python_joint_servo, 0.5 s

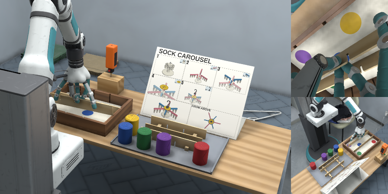R joints -16 29 105 -4 45 22, 566 132 417, 1 -5 -100, 100 -5 2, 3, tips 0 -8 146, 89 -29 145, 6 8 147, -6 8 147, -89 -29 145. Torso joints 600. Camera -841 -645 1257, 84 29 -46, 35 -93 6
arm.servo_j([-0.280, 0.511, 1.840, -0.077, 0.791, 0.381])
arm.gripper.move(0.003)
arm.move_thumb(0.000, -0.008, 0.146)
arm.move_index(0.089, -0.029, 0.145)
arm.move_middle(0.006, 0.008, 0.147)
arm.move_ring(-0.006, 0.008, 0.147)
arm.move_little(-0.089, -0.029, 0.145)
torso.move(0.600)

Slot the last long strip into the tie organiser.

arm.servo_j([-0.261, 0.513, 1.852, -0.026, 0.763, 0.327])
arm.gripper.move(0.000)
arm.move_thumb(0.000, -0.002, 0.143)
arm.move_middle(0.000, 0.002, 0.142)
arm.move_ring(-0.002, 0.002, 0.142)
